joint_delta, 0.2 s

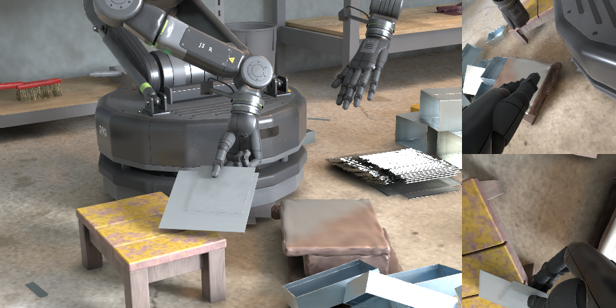R joints 43 14 -72 70 -10 -79 -50, 422 -179 195, 51 -78 -37, -17 33 -93, 0, tips 14 39 124, 23 51 125, 7 52 124, -10 43 56, -22 41 51. L joints 20 67 -55 107 49 -19 -28, 287 281 262, -6 13 -99, -41 90 14, 29, tips 55 -104 75, 26 -142 100, 4 -153 102, -18 -145 97, -39 -121 88. Torso joints 11. Camera 1593 -786 657, -84 46 -30, 49 87 -2

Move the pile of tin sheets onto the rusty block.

R525515431497464538458500t504524489i498489495m499490495r500499500l501500500 L500500500500500500500501i501497496m500501501r500500500l500498496
